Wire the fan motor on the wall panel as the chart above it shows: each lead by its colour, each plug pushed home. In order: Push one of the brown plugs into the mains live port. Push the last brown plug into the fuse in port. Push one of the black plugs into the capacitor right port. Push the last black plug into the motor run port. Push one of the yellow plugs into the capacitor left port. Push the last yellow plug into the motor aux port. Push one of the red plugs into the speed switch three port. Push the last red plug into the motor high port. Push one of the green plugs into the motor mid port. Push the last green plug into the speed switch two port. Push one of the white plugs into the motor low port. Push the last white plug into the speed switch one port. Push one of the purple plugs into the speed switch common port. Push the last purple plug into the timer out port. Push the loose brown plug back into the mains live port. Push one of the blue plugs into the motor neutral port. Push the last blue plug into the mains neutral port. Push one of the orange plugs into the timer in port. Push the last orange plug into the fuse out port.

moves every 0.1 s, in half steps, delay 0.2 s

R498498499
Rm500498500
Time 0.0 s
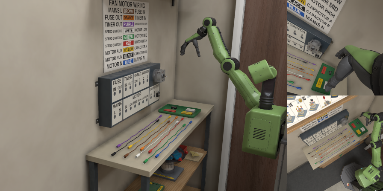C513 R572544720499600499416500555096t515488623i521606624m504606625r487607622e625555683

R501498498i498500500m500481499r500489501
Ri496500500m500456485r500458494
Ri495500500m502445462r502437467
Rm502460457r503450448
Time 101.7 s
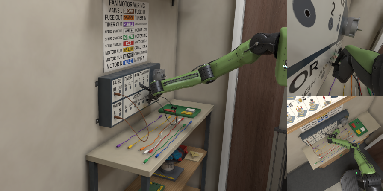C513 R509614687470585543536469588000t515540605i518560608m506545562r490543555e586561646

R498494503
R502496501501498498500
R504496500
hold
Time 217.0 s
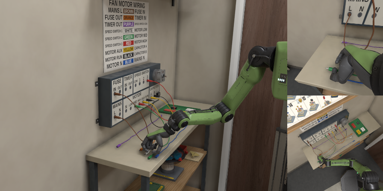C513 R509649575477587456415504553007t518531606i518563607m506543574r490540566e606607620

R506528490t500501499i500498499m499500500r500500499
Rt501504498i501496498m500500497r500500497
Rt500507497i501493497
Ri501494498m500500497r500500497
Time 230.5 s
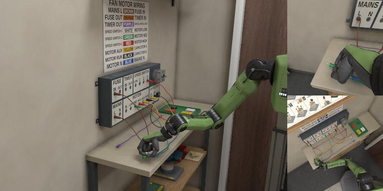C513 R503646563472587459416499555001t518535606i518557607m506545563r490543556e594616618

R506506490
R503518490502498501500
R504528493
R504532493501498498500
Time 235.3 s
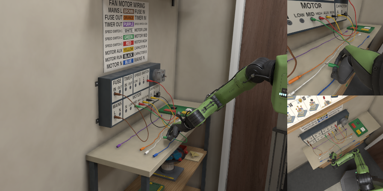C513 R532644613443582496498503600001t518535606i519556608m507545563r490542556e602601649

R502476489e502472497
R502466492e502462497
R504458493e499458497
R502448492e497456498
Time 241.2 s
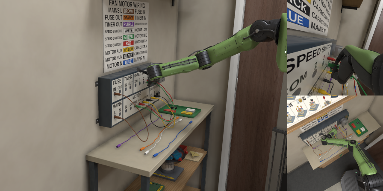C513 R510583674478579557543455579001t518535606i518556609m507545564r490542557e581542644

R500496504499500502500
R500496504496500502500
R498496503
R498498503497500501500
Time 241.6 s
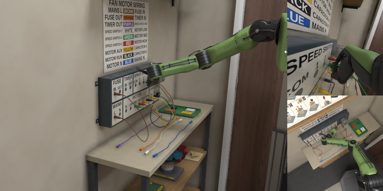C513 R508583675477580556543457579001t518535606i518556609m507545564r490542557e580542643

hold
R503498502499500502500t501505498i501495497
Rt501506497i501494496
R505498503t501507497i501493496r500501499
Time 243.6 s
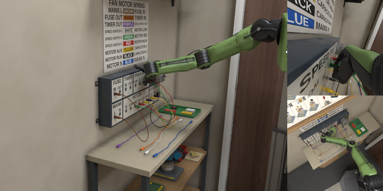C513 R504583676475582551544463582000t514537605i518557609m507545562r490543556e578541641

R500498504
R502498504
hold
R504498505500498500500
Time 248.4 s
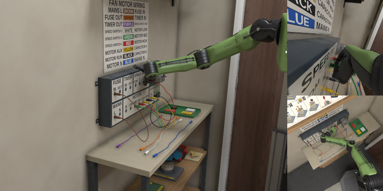C513 R504583676475582551544463582000t514537605i518557609m507545562r490543556e578541641

hold
hold
hold
hold
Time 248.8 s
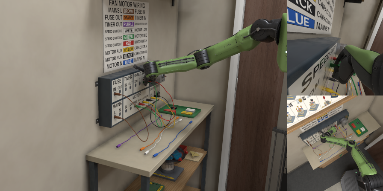C513 R504583676475582551544463582000t514537605i518557609m507545562r490543556e578541641

hold
hold
hold
hold
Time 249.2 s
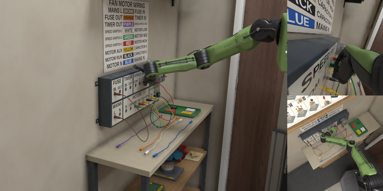C513 R504583676475582551544463582000t514537605i518557609m507545562r490543556e578541641

hold
Rt506519489
hold
hold
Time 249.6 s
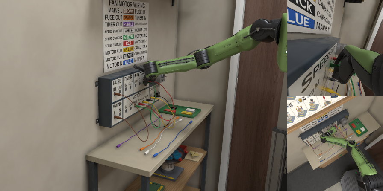C513 R504583676475582551544463582000t514537605i518557609m507545562r490543556e578541641

hold
hold
hold
hold
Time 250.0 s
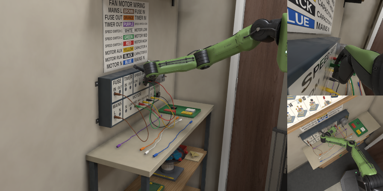C513 R504583676475582551544463582000t514537605i518557609m507545562r490543556e578541641

hold
hold
R509498501
R513498498503500499500t504515492i503484489
R513498498t501505498i501494497
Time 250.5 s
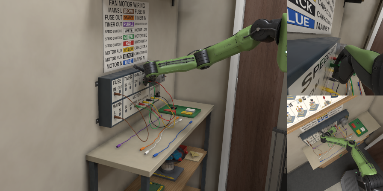C513 R504583676474582551544463582000t514537605i518557609m507545562r490543556e578541641

Rt499499500i500501500
Rt499498500i499502500
R512498500t499496500i499504500
Rt499496500i499504500
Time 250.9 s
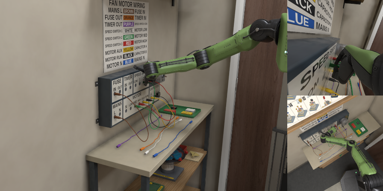C513 R504583676475582552544462581001t515535606i518558609m507545562r490543556e579541642

Rt501495500i499505499m500499505r500498504
Rt503498501i500503499m500499506r500497506
R512494496500500500500t503497501i500504499m500500507r500497507
R523484486505502499500m500500506r500499506
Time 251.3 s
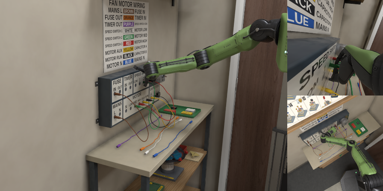C513 R504583676475582552544462581008t515530606i518563608m507544567r490541559e579541642

R535474477510500499500m500500505r500500504
R536476475515492502500
R531482479517484506500m499500502r500500501
R531490484518480509500
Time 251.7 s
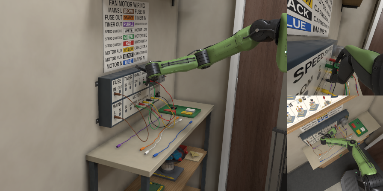C513 R509579672474578557543456579011t517529607i518566608m507544573r490540565e581541645

R531496488518478509500m500500501
R531496488516476508500
R529494487516476508500
R522486483516470508500
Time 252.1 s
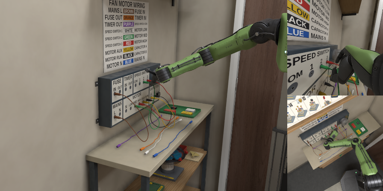C513 R513578669461569561534449579011t517528607i518566608m506544574r490540566e585538651

R516480473516464505500
R520492440505460499500
R527514409493460489500
R531544397479464480500
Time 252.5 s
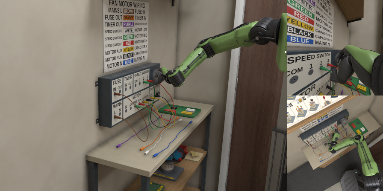C513 R516575664444560557517441579011t517528607i518566608m506544574r490540566e588528658

R531566397468468476500
R531578397463472476500
R534578397462474477500
R538576394462476477500
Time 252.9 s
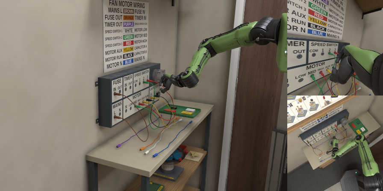C513 R524587640443578526484459590011t517528607i518566608m506544574r490540566e592531660

R541572394466476479500
R538562406471480482500
R532548424478484487500
R520532451488490493500
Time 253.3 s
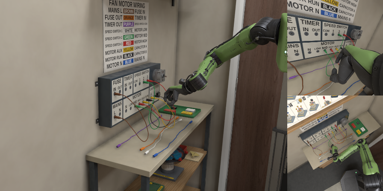C513 R531600621452588499467483593011t517528607i518566608m506544574r490540566e598542658

hold
hold
hold
hold
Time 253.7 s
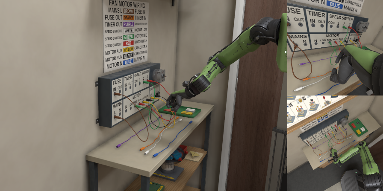C513 R534604614457590489461492592011t517528607i518566608m506544574r490540566e603549656

hold
R505510491
R505522491e503520499
R505540491e501536498
R503554490e504550498
R503562490e505554496
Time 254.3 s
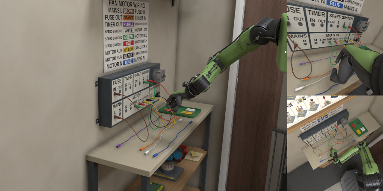C513 R534605614457590489461492592011t517528607i518566608m506544574r490540566e603550656

R503564490e508556495
R503560490e505552496
R503554490e504550498
R503550490e501548498
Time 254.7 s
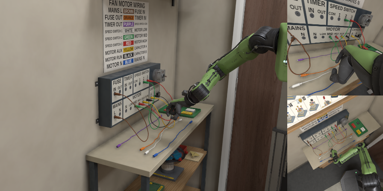C513 R534616614457590489460493592011t517528607i518566608m506544574r490540566e603560656

R503542490e498544499
R505526491e500530500
hold
hold
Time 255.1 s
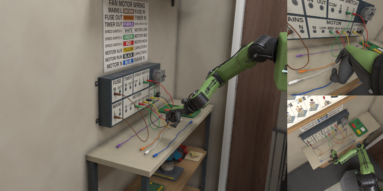C513 R534626614457590489461492592011t517528607i518566608m506544574r490540566e603571656

hold
R502508492
hold
R498510476496494500500
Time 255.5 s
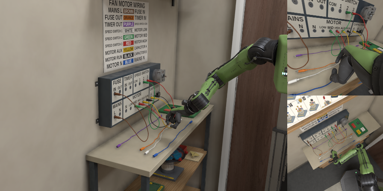C513 R534626614457589489461492592011t517528607i518566608m506544574r490540566e603571656

R493514449492482498500
R485518421489468496500
R477524395486456496500
R456532394488450500500
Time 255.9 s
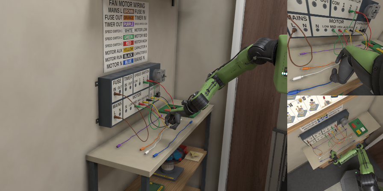C513 R533627609458589484455495589011t517528607i518566608m506544574r490540566e603573655

R432542410492450505500
R414552441498454511500
R404558470502462515500
R421558488503474511500
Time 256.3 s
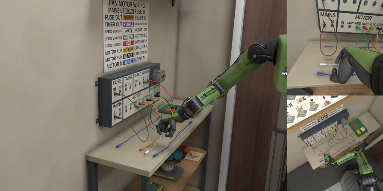C513 R522632589468588465428501569011t517528607i518566608m506544574r490540566e604583645

R458558496
R488544497500498500500
hold
hold
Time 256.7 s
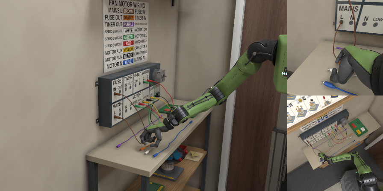C513 R505645586471586459416496553011t517528607i518566608m506544574r490540566e601590634

hold
hold
R506508494
R506512494
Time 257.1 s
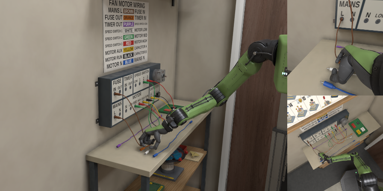C513 R505645586471586459416497554011t517528607i518566608m506544574r490540566e601590634

R508524495500500500500
R507538497499500497500
R508544495499500497500
R508540495
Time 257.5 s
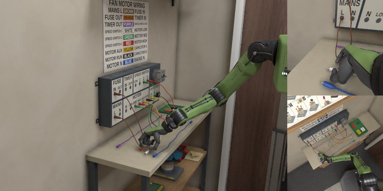C513 R505647586471587459416497553011t517528607i518566608m506544574r490540566e601590634

R510530495501500498500i500498499
Rt500505501i500495500
hold
Rt499502501i500496501
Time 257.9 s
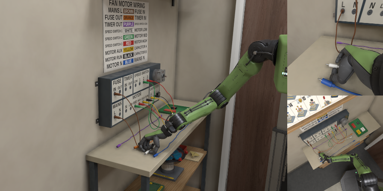C513 R505652587472587458415498553010t518530605i518566607m506544574r490540566e601592631

Rt499501500i501495500
Rt499501500
Rt498502500i500495500
Rt499503501i500496501
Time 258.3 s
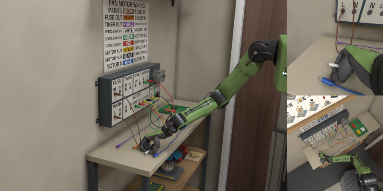C513 R505652586473587458415499553005t519532606i518561608m506544574r490540566e601592631

Rt499503501i500496501
Rt499500500i500499500
Rt499504498i500496498m500500498r500500499
Rt499508496i501493496m500500497r500500497
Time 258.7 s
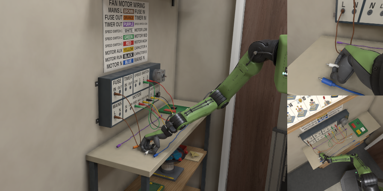C513 R505652586473587458415498553002t519534606i519557608m506544574r490540566e601592631

Ri502492496m500500497
R507510497t500508497m500500497r500500497
R507488497502502501500i501493497m500500497r500500497
R505462496502502504500m500500497
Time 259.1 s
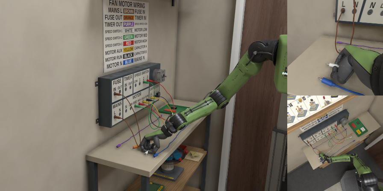C513 R505653586473587458415499553000t519535605i519556607m507544571r490540563e601592631

R506442494502500508500t500507497m500500497r500500497
R509442493502498508500t500504498i501496498m500500497
R510468492501498505500t500503499i501496499m500500497r500501497
R505494491m500500497
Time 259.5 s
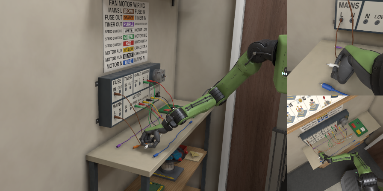C513 R505641587469586460415494553000t518535606i519556607m507544567r490540559e600588637

Rm500501498r500501499
Rr500501500
hold
R509506493
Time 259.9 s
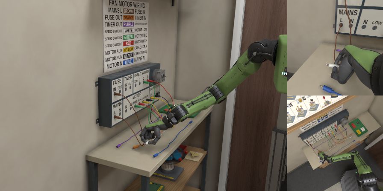C513 R505640587469586460415494553001t518535606i519556608m507545564r490541557e600587638

R509508493
R508510491
R508512491
hold
